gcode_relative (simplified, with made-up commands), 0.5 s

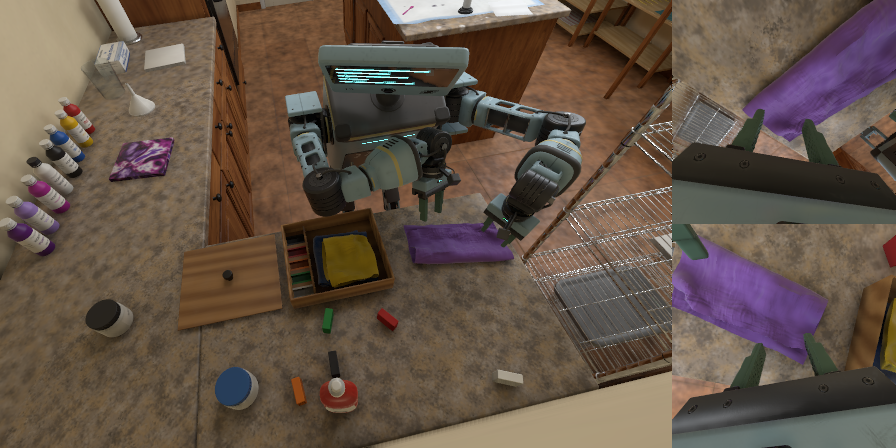R 426 60 1003, 42 0 -91, 43 -88 20, 54. L 540 200 1007, -9 1 -100, -87 -49 7, 54. Base. Camera 933 -282 1763, -57 7 -82, 19 98 -5

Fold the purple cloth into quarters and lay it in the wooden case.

T1 G91 G1 X7.9 Y30.0 Z-3.2 A4.7 B-0.4 C-13.7 S54.1
T2 G91 G1 X7.8 Y-27.7 Z-5.5 A3.1 B1.1 C19.1 S53.6
